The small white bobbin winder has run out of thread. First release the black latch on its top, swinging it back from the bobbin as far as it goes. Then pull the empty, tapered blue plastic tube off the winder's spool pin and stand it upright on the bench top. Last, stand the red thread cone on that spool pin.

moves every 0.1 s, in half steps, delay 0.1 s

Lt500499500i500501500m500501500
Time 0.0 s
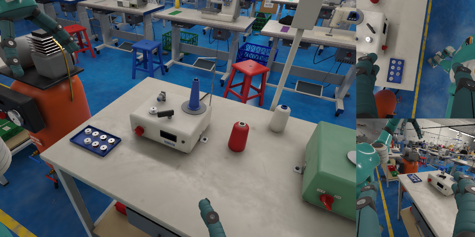C537 R496571280447507584582482553126t500425646i512574647m488574647e498632207 L428548369540590482464498407126t500575645i512426647m488426647e352548382

L505504503500496500500t500491500i500509500m500509500
L515510509498490501500t500488500i500512500m500512500
L523518515496482501500t500489500i500511500m500511500e501502502
L530524521496476501500t500492500i500511500m500511500e507508511
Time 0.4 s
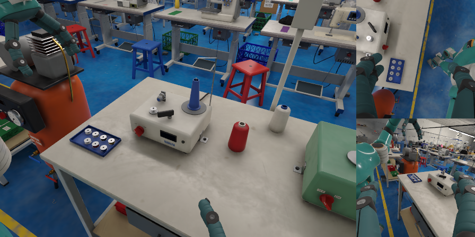C537 R496571280447507584582482553126t500425646i512574647m488574647e498632207 L430549371541590483469497405112t500565646i512436647m488436647e352548382

L535528524494472502500t500493500i500511500m500511500e509506510
L542532526494468500500t500494500i500511500m500511500e505498503
L544534528494466500500t500494500i500511500m500511500e508500506
L545534530494464502500t500494500i500511500m500511500e516504514
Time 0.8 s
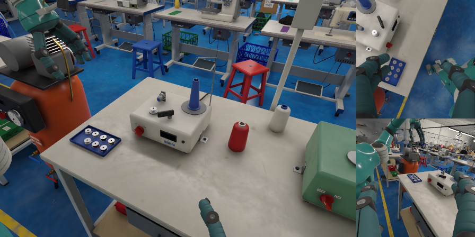C537 R496571280447507584582481553126t500425646i512574647m488574647e498632207 L438556376543590489491492401091t500557646i512448647m488448647e353549384

L545534530494464502500t500493500i500511500m500511500e516500512
L544534528494464500500t500492500i500511500m500511500
L544532528496466499500t500491500i500505500m500505500
L544534528496466501500t500491500i500504500m500504500
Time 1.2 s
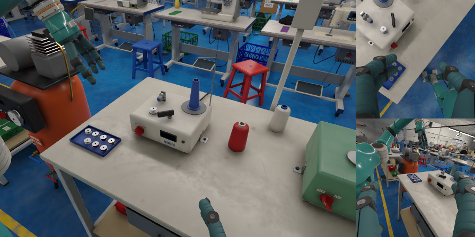C537 R496571280447507584582481553126t500425646i512574647m488574647e498631207 L448564383544590496518487402070t500549646i512461647m488461647e357548386

L545534530494466502500t500491500
L545534530494464500500t500503500
L545532530494464500500t500495499i500507499m500507499
L544532528494466502500i500501500m500501500
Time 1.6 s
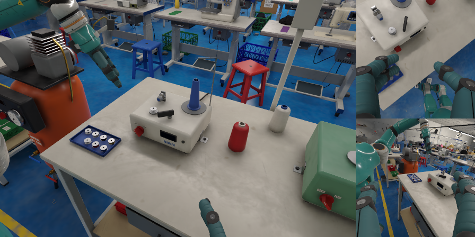C537 R496571280447507584582482553126t500425646i512574647m488574647e498632207 L458571389544590504543483411062t500543646i512463647m488463647e362546388

L545534530496466501500t500492499i500504499m500504499
L545534530496466499500t500498500i500498500m500498500
L544534528494464500500i500498500m500498500
L544534528494464500500
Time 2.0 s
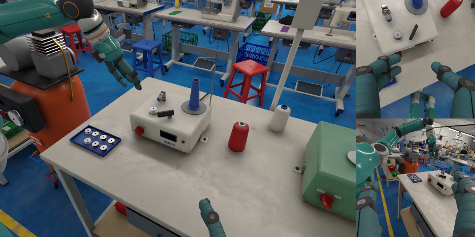C537 R496571280447507584582482553126t500425646i512574647m488574647e498631207 L468579396541591511565479427053t500537645i512466646m488466646e371545392

L545534530494466502500
L545534530494466502500
L544534528494466502500
L542532526496466499500
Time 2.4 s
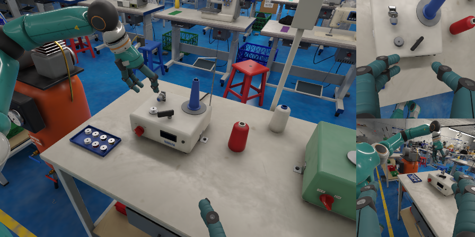C537 R496571280447507584582482553126t500425646i512574647m488574647e498631207 L478586402536592516582477447056t500537645i512465646m488465646e383551399

L535528524496472499500
L530522519496478501500
L522518513498482501500
L517514510500486500500
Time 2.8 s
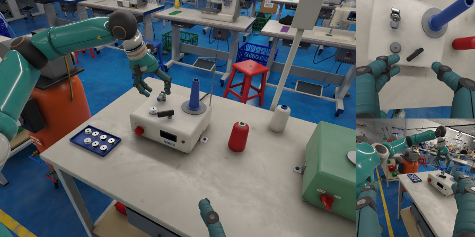C537 R496571280447507584582482553126t500425646i512574647m488574647e498631207 L486592407532593519591476466056t500537645i512464646m488464646e395560404

L510508506500492500500
hold
hold
L501502502
L507518504
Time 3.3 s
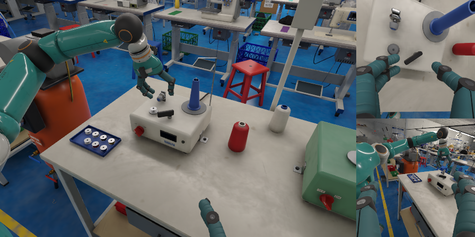C537 R496571280447507584582482553126t500425646i512574647m488574647e498631207 L488594408531593521592476471056t500537645i512464646m488464646e398562404

L513538509
L520552511500502500500
L521558511
L519556509
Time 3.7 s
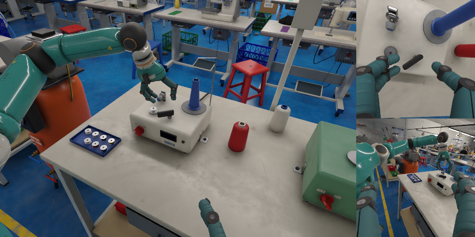C537 R496571280447507584582482553126t500425646i512574647m488574647e498631207 L490599410531593521592476470056t500537645i512464646m488464646e399565405

L516548506
L513530495
L509516481
L507506473
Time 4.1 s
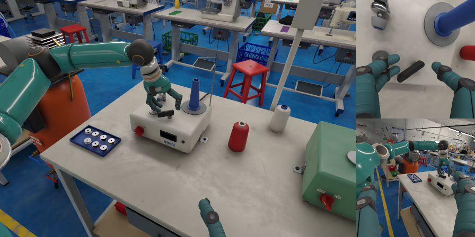C537 R496571280447507584582482553126t500425646i512574647m488574647e498632207 L494611411531593520592476470056t500537645i512464646m488464646e402569406

L509502471
L513500472
L517500477
L519500478
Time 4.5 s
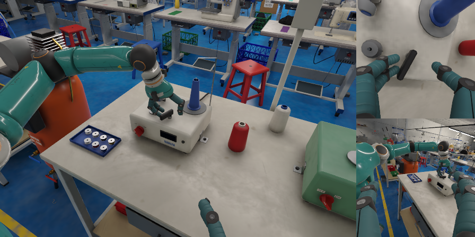C537 R496571280447507584582482553126t500425646i512574647m488574647e498631207 L496612405531593521592476470056t500537645i512464646m488464647e405571406

L520500482
L515500486m500506500
Lm500510500
L506502492m500512500
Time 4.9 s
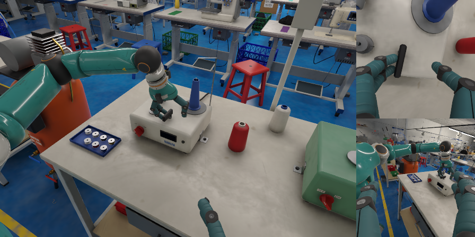C537 R496571280447507584582482553126t500425646i512574647m488574647e498631207 L499611402531593521592476469062t500537645i512461647m488456647e409573406

Li500504500m500513499
Li500505500m500515499
Li500506500m500516499
L499498498m500518498
L485492506i500506500m500519498
L477480508501502498500i500505499m500518497
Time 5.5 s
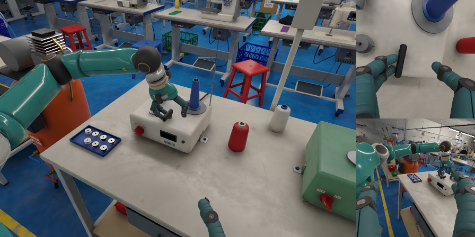C537 R496571280447507584582482553126t500425646i512574647m488574647e498632207 L498612402531593521592477469059t500537645i512463647m488459647e409573406

L481464507507506496500i500501500m500514498
L491462506511512495500i500498500
L504472514517520493500m500497501
L512482522523524492500m500490502
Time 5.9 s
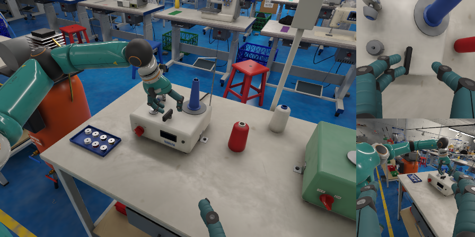C537 R496571279447507584582481553126t500425646i512574647m488574647e498631207 L495606404534591523590476465049t500537645i512467646m488475645e403568405

L514486523524524490500m500489501
L516486523524524490500i500499500m500492501
L516488523525526491500m500496500
L515490525525526491500
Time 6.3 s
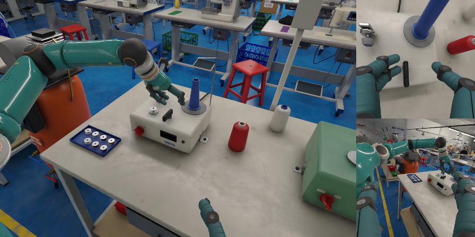C537 R496571280447507584582482553126t500425646i512574647m488574647e498631207 L498602409546583532579478443055t500537645i512465647m488466646e399565405

L515488527522524490500
L517488525522524490500
L517490525524524490500
L515492525524524490500
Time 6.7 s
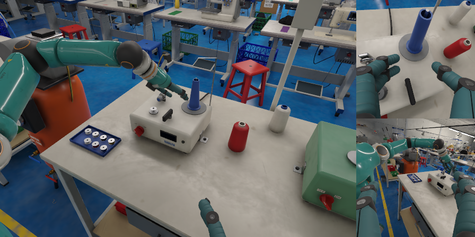C537 R496571280447507584582482553126t500425646i512574647m488574647e498631207 L502599414558573536565485426056t500537645i512464647m488464647e394562404

L514492523523524492500
L514492521519522493500
L511494520517518493500
L508494516513512495500
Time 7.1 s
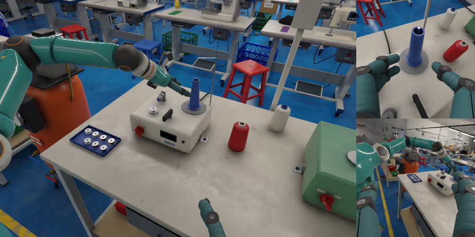C537 R496571280447507584582482553126t500425646i512574647m488574647e498632207 L506597419569563536550495413056t500537645i512464647m488464647e391559403

L507496511509510496500
L506498507505506497500
hold
L500500500
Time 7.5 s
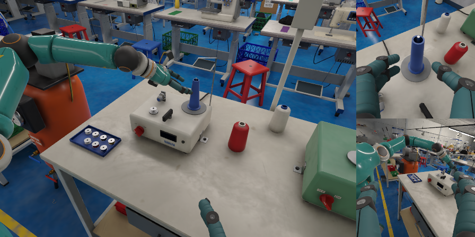C537 R496571280447507584582482553126t500425646i512574647m488574647e498631207 L507596422574557535543500410056t500537645i512464647m488464647e389558402

hold
hold
L514512507
L530524513
L537530515
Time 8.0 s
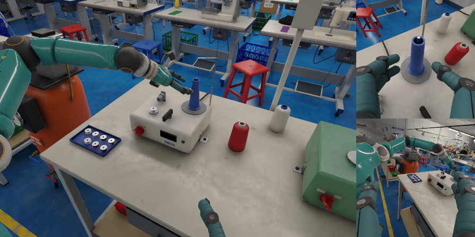C537 R496571279447507584582481553126t500425646i512574647m488574647e498631207 L510598423574557535543500410056t500537645i512464647m488464647e390559403

L535526516t500496500i500504500m500504500
L528520513t500488500i500512500m500512500
L521518511t500488500i500512500m500512500
L512510505t500488500i500512500m500512500
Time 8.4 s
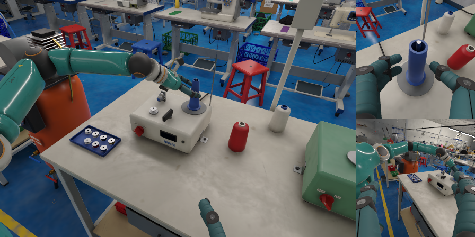C537 R496571280447507584582482553126t500425646i512574647m488574647e498631207 L517603426574557535543500410043t500531646i512471647m488470647e398569406

Lt500498500i500501500m500501500
L500500500t500492497i500504498m500506498
Lt500484494i500510496m500511496
Lt500481492i500514495m500515495
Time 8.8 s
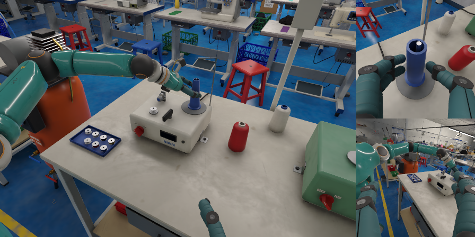C537 R496571280447507584582481553126t500425646i512574647m488574647e498631207 L518603426574557535543500410034t500526645i512475646m488474647e399570406

Lt500482494i500513496
Lt500482494i500514496m500516496
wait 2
L500494500
L499486498501500502500
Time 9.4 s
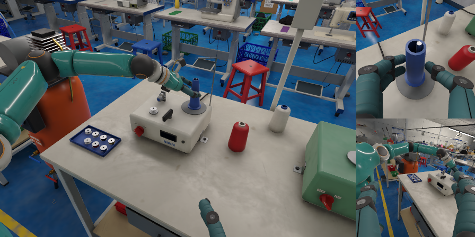C537 R496571280447507584582482553126t500425646i512574647m488574647e498631207 L518603426574557535543500410033t500525645i512476646m488474646e399570406

L499472496502500499500
L498460494503500495500
L495452495506500490500
L493450498509500485500
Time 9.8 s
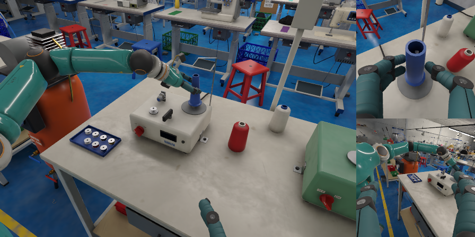C537 R496571280447507584582482553126t500425646i512574647m488574647e498631207 L517598426575556536543500410033t500525645i512476646m488474647e399569406

L491452498508500483500
L491456496508500483500
L489456497508500481500
L488456495508500481500
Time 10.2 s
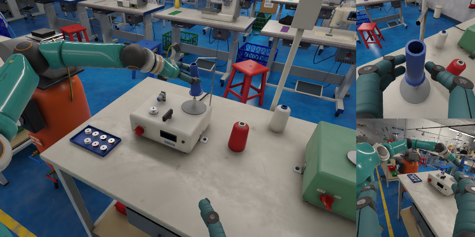C537 R496571280447507584582482553126t500425646i512574647m488574647e498631207 L516587425581545539543501410033t500525645i512476646m488474647e394563404

L486452493508500483500
L481452492508500483500
L474456488507500486500
L467466484506500490500e465458476
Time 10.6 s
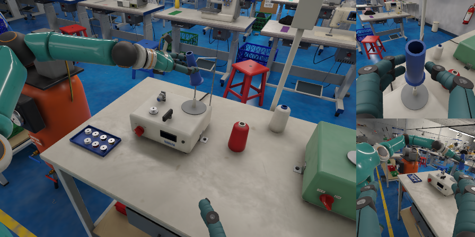C537 R496571280447507584582482553126t500425646i512574647m488574647e498631207 L512577424586531541543500410033t500525645i512476646m488474647e387555401

L455484477
L450504466501502498500
L476526448502506499500
L509542431501512502500
